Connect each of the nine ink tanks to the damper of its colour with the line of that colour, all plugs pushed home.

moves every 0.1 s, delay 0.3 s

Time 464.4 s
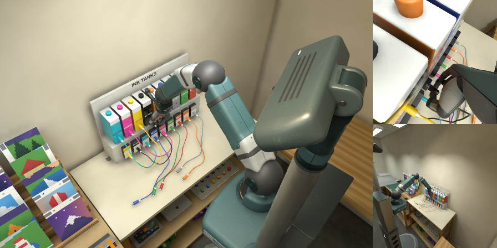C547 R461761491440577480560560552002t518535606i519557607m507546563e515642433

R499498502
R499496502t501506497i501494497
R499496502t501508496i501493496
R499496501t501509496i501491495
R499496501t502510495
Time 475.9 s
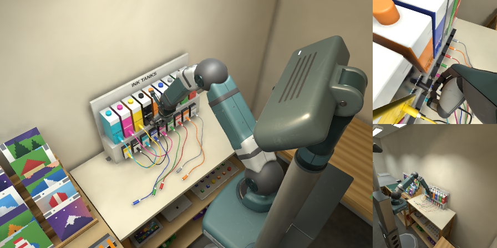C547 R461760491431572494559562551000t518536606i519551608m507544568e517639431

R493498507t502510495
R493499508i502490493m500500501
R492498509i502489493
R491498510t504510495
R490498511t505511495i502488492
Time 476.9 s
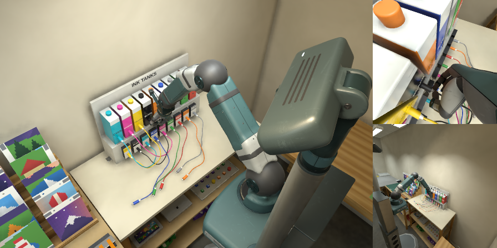C547 R461760492431572493560562551000t513538605i519552608m507544565e516640432

R500500500t505504498i501496495m500499503
R501500499t504494501i499509499m500500504
Rt503489503i498515500m500499505
Rt503488504i498516501
R501499500t501492502i499510501m500500502
R506492499500500500500t501498499i500503500m500500505
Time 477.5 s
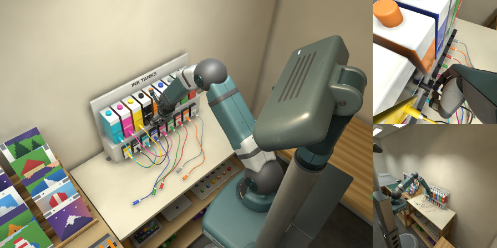C547 R461760492430572494559562551000t514537605i519552607m507544566e516639431

R512485498t500500498
R517482496502497499500t500501499i500499500
R520482493503493498500
R520487490504490497500
R518493487505487497500
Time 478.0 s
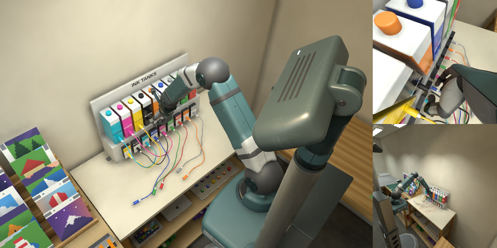C547 R463757491431572494559562552015t518526607i517568608m507544573e518636429

R516499486506486497500
R514502486506486497500
R513505485506485496500
R512506485506485496500
R512508485506485496500
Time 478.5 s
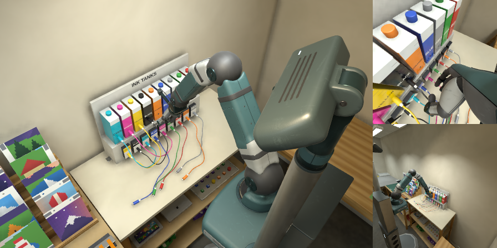C547 R473751485436576488550554568014t517527607i517567608m507544574e525628424

R511509485506485496500
R510509485506485496500
R510510485506485496500
R510510486506485496500
R510511486507485495500
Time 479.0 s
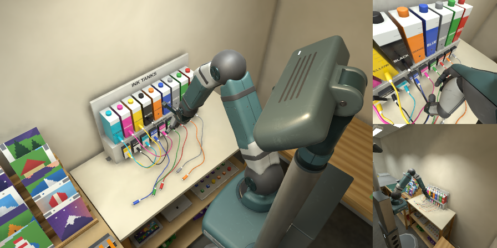C547 R481755477447582480532541585014t517527607i517567608m507544574e527626423

R510512485507485495500
R509513485506486495500
R509513485506486495500
R509513485507486495500
R508513486507486495500
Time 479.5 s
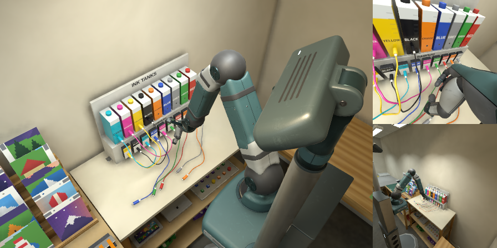C547 R487761469461589478509528596014t517527607i517567608m507544574e527627423

R508514486507486495500
R509515485507486495500
R508516485507486495500
R508517485507486494500
R508517486507486494500
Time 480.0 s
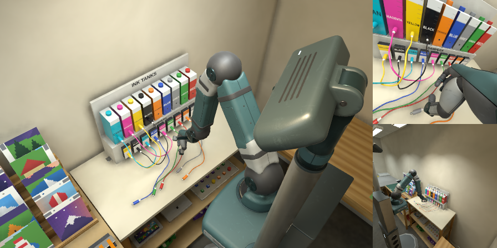C547 R492768462474595480487517598014t517527607i517567608m507544574e524630426

R508517486507487495500
R508518486507487495500
R508520487507487495500
R506521488506488495500
R505520490505490496500
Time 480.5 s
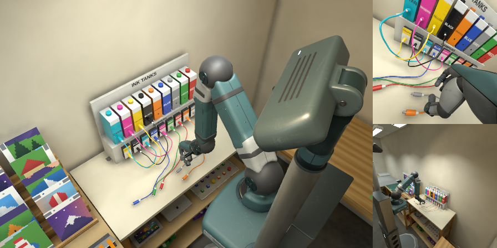C547 R497778453489599490460505591014t517527607i517567608m507544574e520637431

R504518492504493497500
R502515495502496498500
R501511498501498499500
hold
hold
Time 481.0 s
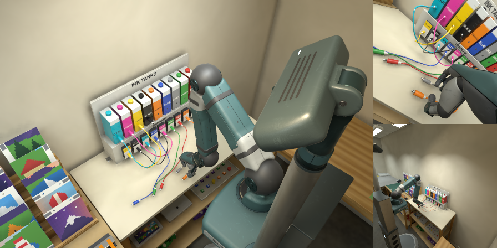C547 R501789447499600499442500582014t517527607i517567608m507544574e513649438

R500500500
hold
hold
R500500500499501501500
R500500499499503502500
R501500499499504503500
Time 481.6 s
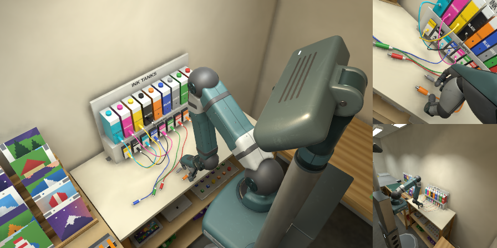C547 R501792447500600500441500581014t517527607i517567608m507544574e512653439

R501500500498505503500
R500500500498506503500
R500500500498506504500
R501501499498506503500
R501501499498505503500
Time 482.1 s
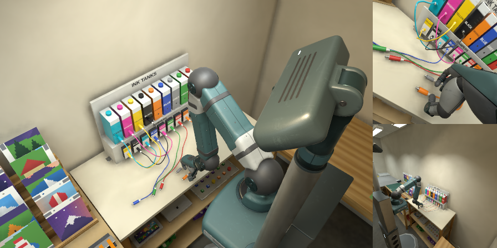C547 R501792447496600498446500584014t517527607i517567608m507544574e512653439

R500501500498504503500
R500501500499503502500
R500500500499503502500
R500500500
R500501500499501501500
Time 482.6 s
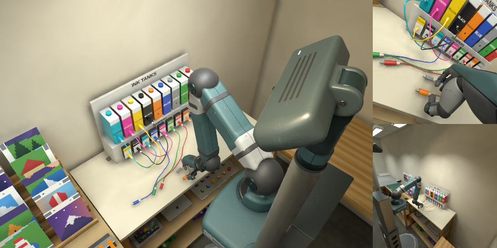C547 R501792446490599495455500589014t517527607i517567608m507544574e512654440

hold
hold
R500501500500500500500
R498506497500499500500
R496510495500498500500
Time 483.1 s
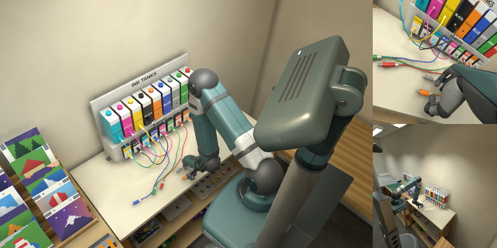C547 R501793446488599494458500591014t517527607i517567608m507544574e512655440

R495512494500498500500
R495512495500498500500
R497509496500498500500
R498506497
R499504498
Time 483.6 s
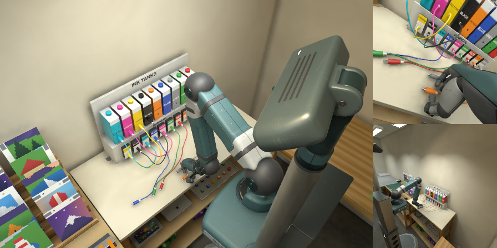C547 R500797444488599494455500589014t517527607i517567608m507544574e509659441

R499503499
hold
Rt501499501
Rt501503501i500496501
hold
Rt501504501i500495501
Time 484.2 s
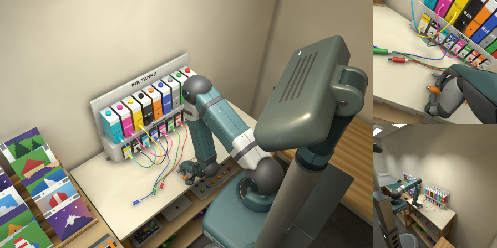C547 R499799443488599493454500589013t516528606i517567607m507544574e507662441

Ri501495500
Ri501495500
Rt501503500i501495500
Rt500497500i500495500
Ri500498500
Rt500503499i500497499m500500499
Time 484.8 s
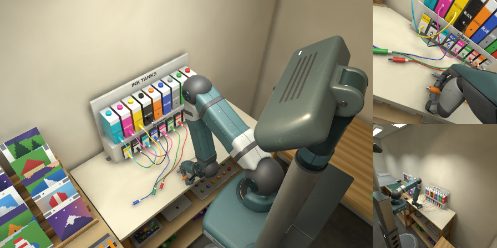C547 R499799443488599493454500589007t517531606i518560607m507544574e507662441

Rt501510497i501494497m500500497
Rt502514495i502491495
Rm500500497
Rt501511496i502489495m500500497
Rm500500497
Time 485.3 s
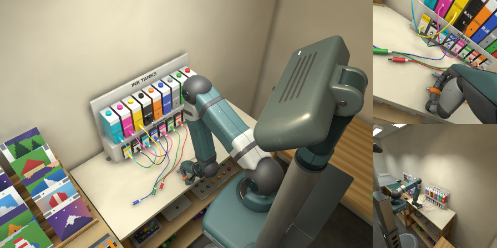C547 R499799443488599493454500589004t517532605i519557607m507544573e507662441

Rm500500497
Rm500500497
hold
Rm500500497
hold
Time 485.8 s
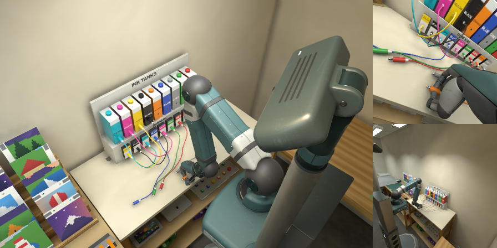C547 R499799443488599493454500589001t518535605i519556607m507544568e507662441

Rm500500497
hold
R500500501
R500497501m500501499
R500493500
R501489500t501507497i502492496
R501486500t500503498i501495498
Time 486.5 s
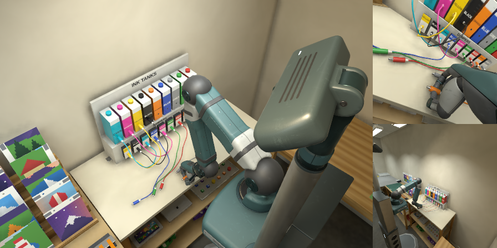C547 R499799443488599493454500589001t518535605i519556607m507544563e507662441

R500484500
R500485500t500504498i500495497
R500488500
R500494500
R500498500
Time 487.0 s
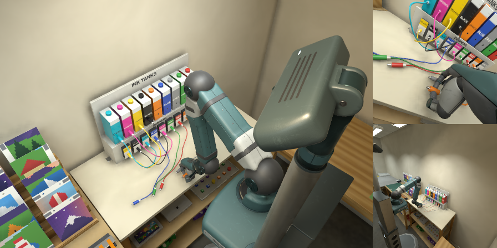C547 R499793443488599493454500589002t518534606i519557608m507545563e509655439

hold
hold
R501498501499502501500
R501495502497505501500
R502491504495507502500
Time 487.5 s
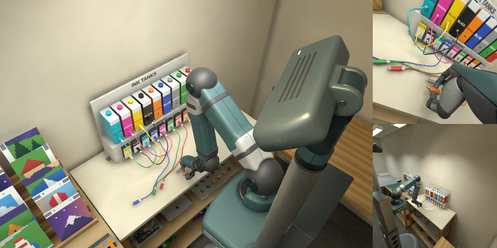C547 R499790443488599493454500589002t518534606i519557608m507545563e511652437

R502489505494509502500
R502487506493511503500
R502485507493512503500
R502484507492513503500
R502483508492513503500
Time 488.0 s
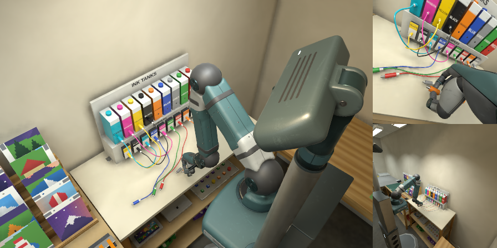C547 R499785445483598487465506594002t518534606i519557608m507545563e514647436

R502481508492513503500
R502479508492514502500
R502477509492514502500
R501477510493514502500
R500477510493514502500
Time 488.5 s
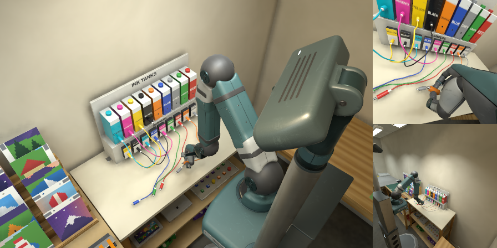C547 R500776448473594479489519598002t518534606i519557608m507545563e521635430

R500477510493514502500
R499479511493514502500
R499482512493514502500
R498485512493514502500
R497489513493515502500
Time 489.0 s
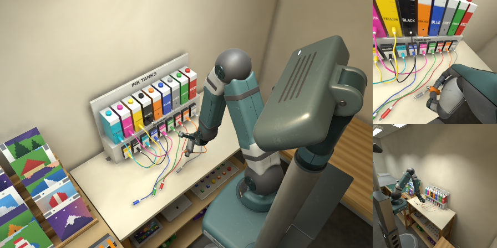C547 R499763453462589474513533594002t518534606i519557608m507545563e530624420

R496493515493515501500
R495496518493514501500
R493498521493514501500
R490498522493514501500i501494496
R488498524494514501500t500505497i502493496
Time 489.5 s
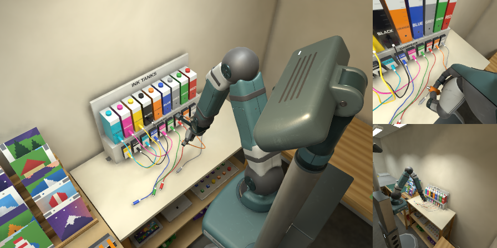C547 R497756461452584474536546581002t518534606i519557608m507545563e534620417

R487498526494514501500t500506496i502492495
R486498528494514500500t500508496i502491495
R483499530494514500500t500509495i501490494
R480500531495512500500t500510495i501489494
R479503530496509500500t501511494
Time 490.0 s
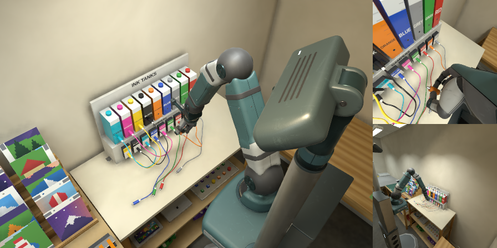C547 R491755474444580478555556562002t518534606i520557607m507545563e531624422

R482507525498507500500
R485511519499505500500i502489493
R489511513
R493509509500501500500
R497504505t501508496i500490495
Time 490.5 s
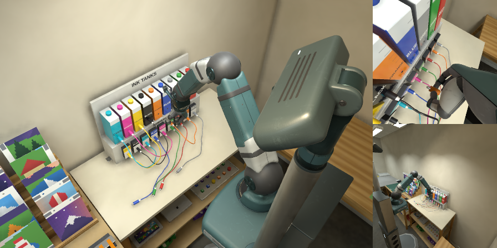C547 R480757489440578483565560546001t517535606i519557607m507545563e525633430

R499501501t501504498i499494497
Rt501503499i499495498
hold
hold
hold
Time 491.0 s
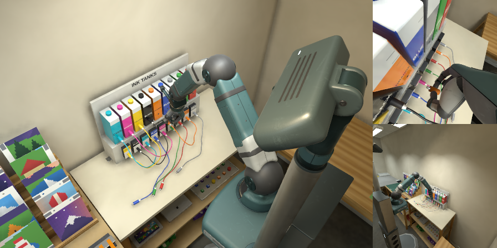C547 R478760493440578483566560545002t517535606i519557608m507545563e523638434

R495500507495503497500
R490501513490507495500
R487502515493505496500t500505497i500494496
R487501514t501506497i501493496
R489500512t501507496i502492495
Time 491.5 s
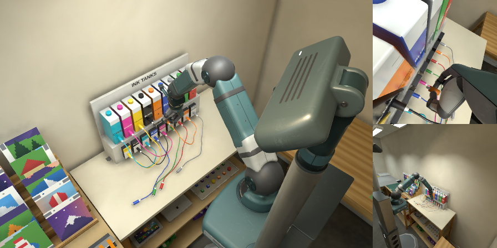C547 R476760494441579481569561539002t518534606i519557608m507545563e522639435

R490501510500500500500t500506497i501493496
R492501508t500504498i500495497
R495500506
R498498504
R499498502
